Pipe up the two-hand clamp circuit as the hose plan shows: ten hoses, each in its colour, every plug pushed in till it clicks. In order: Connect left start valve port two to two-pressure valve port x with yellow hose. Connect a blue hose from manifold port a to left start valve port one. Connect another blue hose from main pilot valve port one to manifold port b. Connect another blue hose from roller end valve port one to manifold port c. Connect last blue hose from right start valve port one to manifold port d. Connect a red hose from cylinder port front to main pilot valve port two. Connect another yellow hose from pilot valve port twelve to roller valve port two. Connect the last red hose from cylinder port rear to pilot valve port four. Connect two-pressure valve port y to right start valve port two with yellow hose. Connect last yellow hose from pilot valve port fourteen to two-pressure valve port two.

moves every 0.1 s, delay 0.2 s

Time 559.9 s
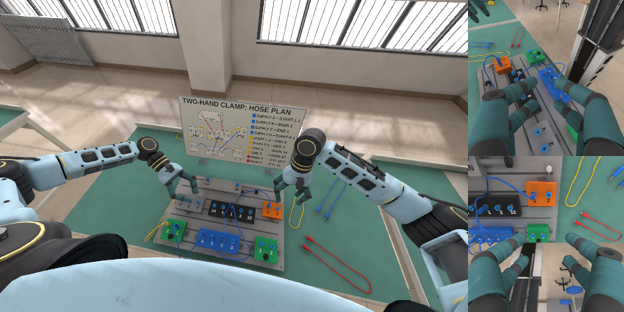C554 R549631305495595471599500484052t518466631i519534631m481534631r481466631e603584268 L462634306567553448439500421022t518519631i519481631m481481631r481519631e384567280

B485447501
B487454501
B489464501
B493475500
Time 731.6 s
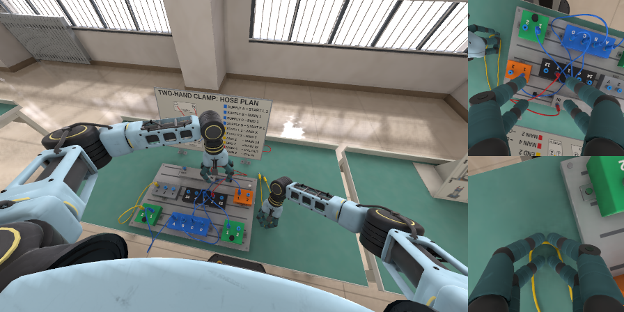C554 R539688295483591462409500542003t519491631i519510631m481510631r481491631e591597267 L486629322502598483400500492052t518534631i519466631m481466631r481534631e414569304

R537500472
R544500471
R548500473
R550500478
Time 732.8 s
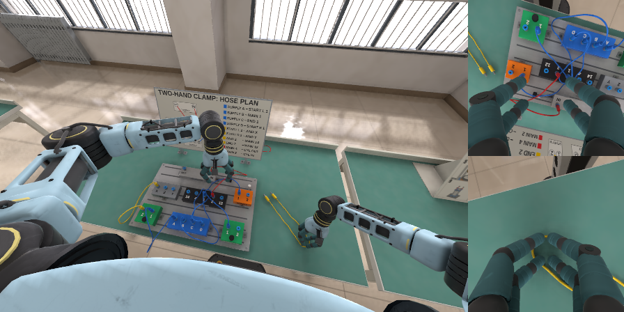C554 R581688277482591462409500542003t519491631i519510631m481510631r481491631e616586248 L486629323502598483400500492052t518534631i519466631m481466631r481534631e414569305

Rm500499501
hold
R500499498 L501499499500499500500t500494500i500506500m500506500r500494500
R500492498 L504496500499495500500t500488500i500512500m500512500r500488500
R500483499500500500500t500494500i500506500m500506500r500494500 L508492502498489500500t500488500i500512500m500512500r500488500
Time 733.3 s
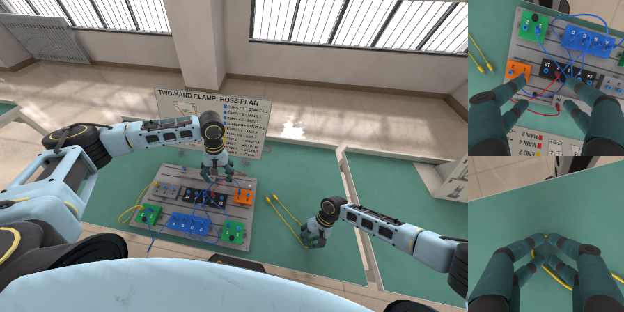C554 R582688277482591462409500542003t519491631i519510631m481510632r481490631e616586248 L486629322502598483400500492052t518534631i519466631m481466631r481534631e414569305

R497470504502497499500t500490500i500510500m500510499r500491499 L514486504497481499500t500487500i500513500m500512500r500488500
R493462510504492498500 L519481506496474499500t500494500i500508500r500490500
R482463525509482497500r500495500 L524476508494466498500t500494500i500506500m500505500r500495500
R472469541514472496500i500502500r500498500 L529473511493460496500t500498500i500502500
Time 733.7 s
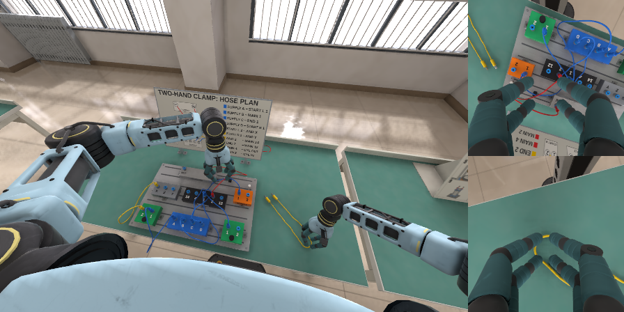C554 R581679278485592463408500539018t519483631i519517631m481517631r481483631e619581246 L491625324506598480404500471021t518518632i519480631m481480631r481519631e416569306

R464479554517465497500 L531471513491457493500t500492497i500510496m500509497r500492497
R462487561517462498500 L531471514490457490500t500499500i500503500m500503500r500498500
R462494563516462500500e471507543 L530472514488460485500i500501500
R462500563514463501500 L529475514487464481500
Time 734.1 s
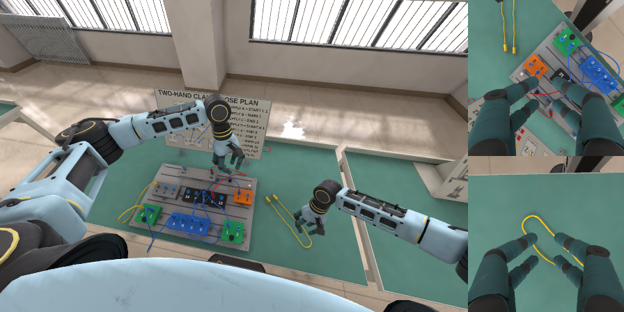C554 R572671293498597476400500507022t519481631i519519631m481519631r481481631e614582256 L501616328521595477426500432011t518513630i519486630m481485630r481514630e420568308

R464505562512466503500 L525480513487470477500t500501500
R465509560510468503500 L521485510489477476500e487512490
R470515553508473503500 L514490508492483479500
R476519543507478503500 L510493505495488484500
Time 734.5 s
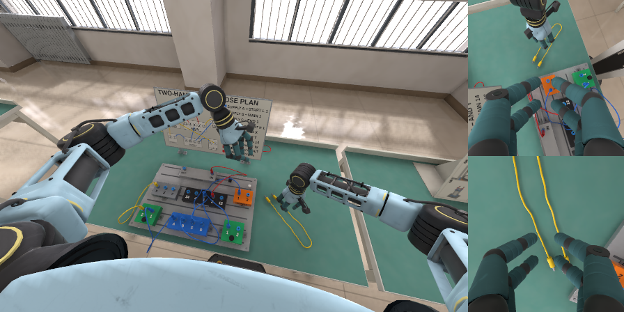C554 R559672316503600491407499462022t519481631i519519631m481519631r481481631e601585270 L512607333551583478461499408013t518515631i519485631m481485631r481515631e418572305

R484521528505486502500
R491520516504492502500 L503498500500497495500
R496513506
L501500498
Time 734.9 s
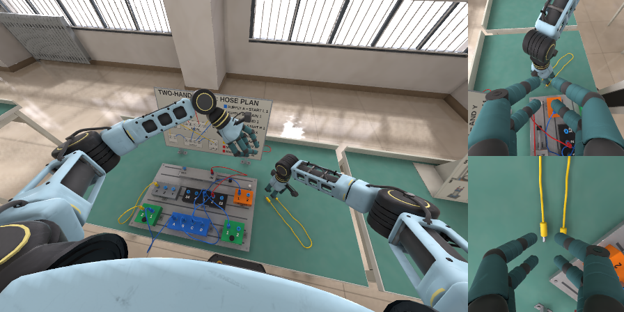C554 R550680331501600498420500440022t519481631i519519631m481519631r481481631e589588276 L516605336568571482475500403014t518515631i519485631m481485631r481515631e416574303

hold
hold
hold
hold
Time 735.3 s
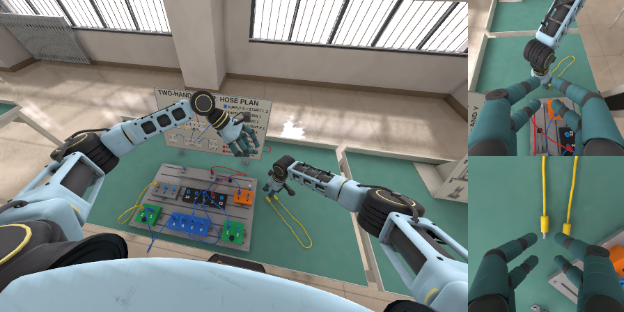C554 R550681332500600500421500439022t519481631i519519631m481519631r481481631e588589276 L516605336569571482475500403014t518515631i519485631m481485631r481515631e415574303

hold
L500500498
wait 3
R501508499
R501516499
R501520498
R501518498
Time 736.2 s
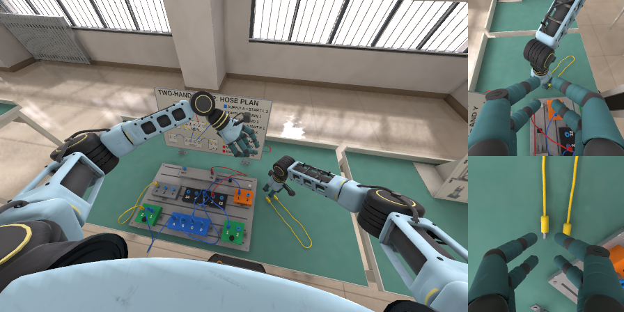C554 R550684332500600500421500439022t519481631i519519631m481519631r481481631e586590276 L516605335569571482475500403014t518515631i519485631m481485631r481515631e415574303

R501515498
R500512498t500504500i500495500m500496500r500505500
R500507499
Rt500504500i500495500m500496500
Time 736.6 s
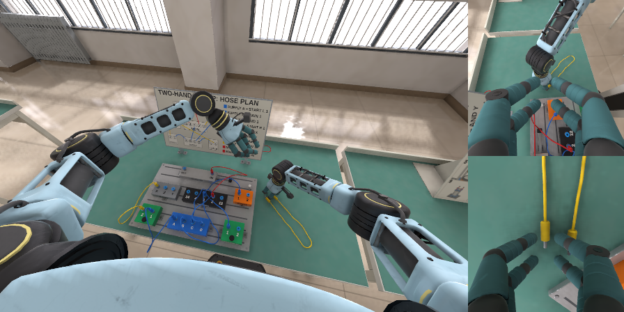C554 R550690331500600500421500439022t519481631i519519631m481519631r481481631e582593276 L516605335569571482475500403014t518515631i519485631m481485631r481515631e415574302

Rt500504500i500495500m500496500r500505500
Rt500504500i500495500m500496500r500505500
Rt500504500i500495500m500496500
Rt500502500i500495500m500496500r500505500
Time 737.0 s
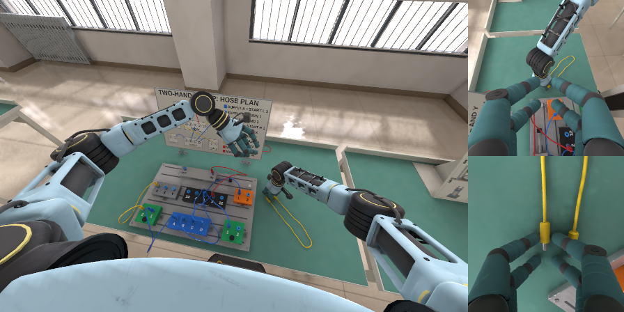C554 R550690332500600500421500439012t519486631i519514631m481514631r481486631e582593276 L516605336569571482475500403014t518515631i519485631m481485631r481515631e415574303

Rt500499500i500500499m500496500r500505500
Ri500500499m500496500r500505500
Rm500496500r500505500
Rm500496500
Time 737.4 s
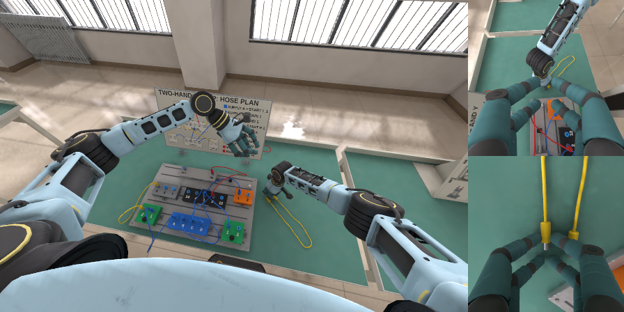C554 R550690332500600500421500439010t519487631i519513631m481510631r481492631e582593276 L516605336569571482475500403014t518515631i519485631m481485631r481515631e415574303

Ri500501500m500496500
Rt500506498i500491497m500491496r500509496
Rt500513494i500480491m500481489r500519489
R501501498t500519491i500473485m500474483r500527482
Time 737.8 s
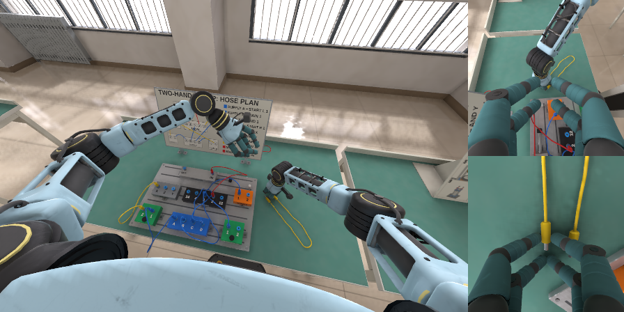C554 R550690332500600500421500439011t519487631i519514631m481508631r481494631e582593276 L516605336569571482475500403014t518515631i519485631m481485631r481515631e415574303

R500493498r500526483
R501483498500502499500t500516492i500475486
R502469497499507499500
R504460495498513498500r500525484e522483502
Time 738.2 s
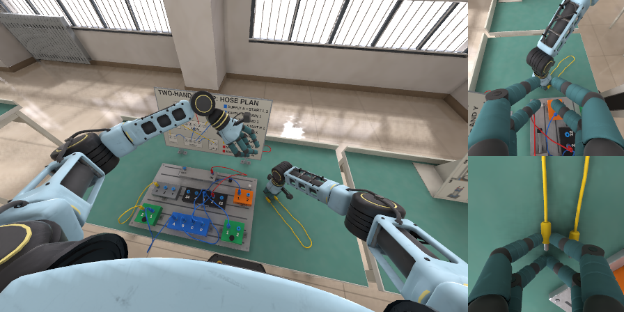C554 R550688331500600500420500440006t519490630i519511630m481506630r481496630e584592275 L516605335569571482475500403014t518515631i519485631m481485631r481515631e415574302

R506459492496525499500e522483501
R509463490495536499500
R512472489495544499500
R513479489495547499500
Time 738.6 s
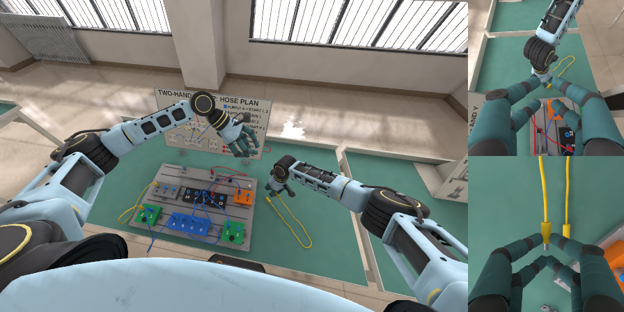C554 R552675330501600497407500463006t519490630i519511630m481506630r481496630e593587275 L516605335569571482475500403014t518515631i519485631m481485631r481515631e415574303

R513485490495548500500
R512488491496549501500 L501500498
R513489492496548502500 L506504496500499500500
R515489492495548502500e515498489 L514510493500497500500
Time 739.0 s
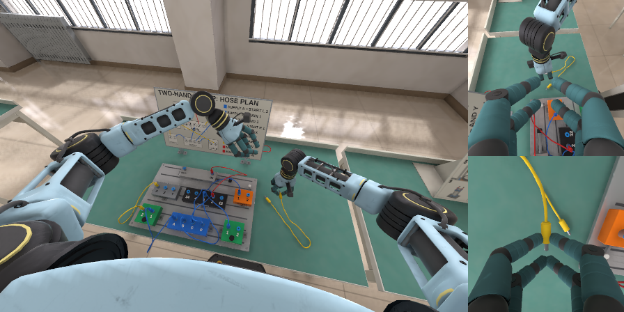C554 R557668326498600492402500522006t519490630i519511630m481506630r481496630e598586272 L516605335569571482475500403014t518515631i519485631m481485631r481515631e415574302

R518488493494547504500e516496488 L525519488500494500500
R520488494493547507500 L535527483500492500500
R524487493491546511500 L545535479500489500500
R527487492491543515500 L552540476500488500500
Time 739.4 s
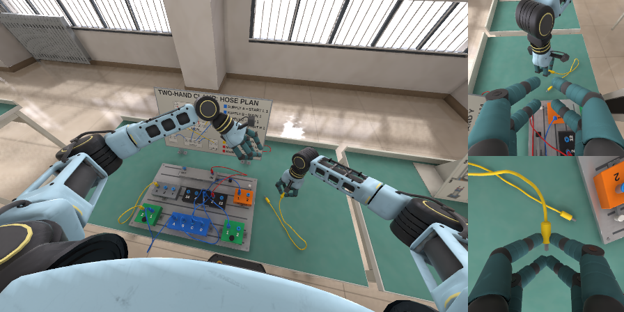C554 R562665324490599489427500568006t519490630i519511630m481506630r481496630e605585267 L522610333569571485479500402014t518515631i519485631m481485631r481515631e419577303

R529487492492538519500 L556543475501486500500
R527488492494532520500 L556543474501486500500
R522490493496524517500 L551540476501487499500
R516493495497517513500 L544534478501489499500
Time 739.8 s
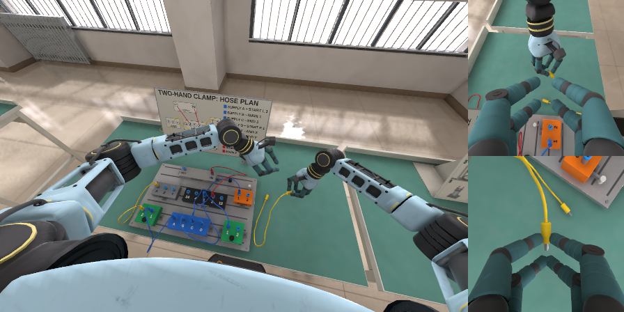C554 R571660322462592491475499597006t519490630i519511630m481506630r481496630e612584257 L543627325570571497496499400014t518515631i519485631m481485631r481515631e432585303

R508496497499510507500 L533526483501491499500
L522518488501493499500
L511510493
R498499499
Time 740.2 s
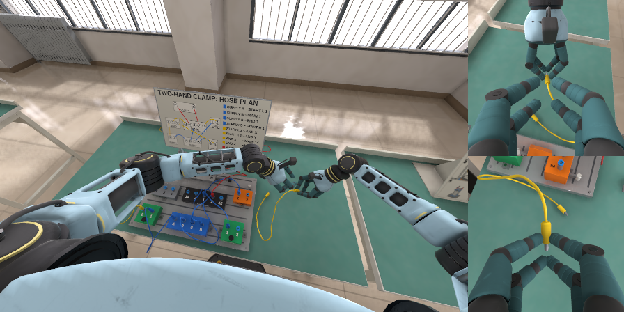C554 R575658321451587496491500600006t519490630i519511630m481506630r481496630e615584252 L556637320570571504507500400014t518515631i519485631m481485631r481515631e443592300

hold
hold
hold
hold
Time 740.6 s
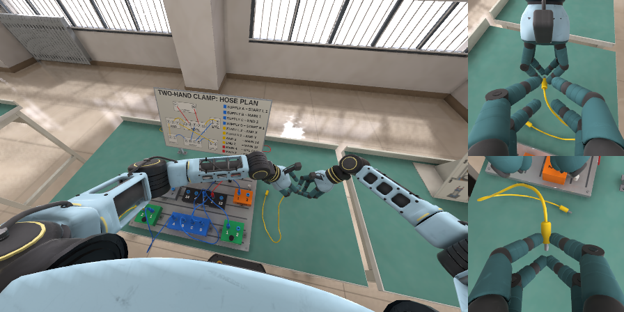C554 R575658321451587496491500600006t519490630i519511630m481506630r481496630e615584252 L558638319571571507509500400014t518515631i519485631m481485631r481515631e445593299

hold
R498499499 L498500500
hold
L498499500
